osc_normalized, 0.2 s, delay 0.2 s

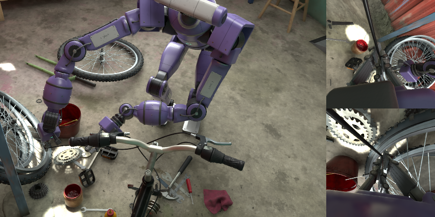R 606 -566 162, -5 -28 -96, 77 -62 14, 1. L 635 -295 291, 79 -43 -45, 17 -55 82, 0. Camera 1585 236 1664, -69 -15 -71, -31 95 10

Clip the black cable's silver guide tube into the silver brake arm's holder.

[0.000, 0.000, 0.000, 0.000, 0.000, 0.000, 1.00, 0.000, 0.000, 0.000, 0.000, 0.000, 0.000, 0.44]
